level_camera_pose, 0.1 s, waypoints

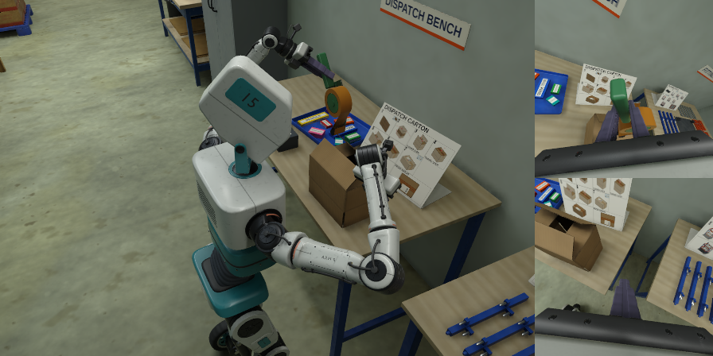R 330 875 936, 34 89 31, 67 0 -74, 0. L 206 694 1426, 82 57 -6, 36 -59 -72, 22. Base. Camera 2074, -2 64 77, 100 3 0
R583719484534589531567500426000 L551673607582557494536441428022 B500500500

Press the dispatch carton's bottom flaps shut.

R576720504541577549574503433000 L561670590581558494536442426000
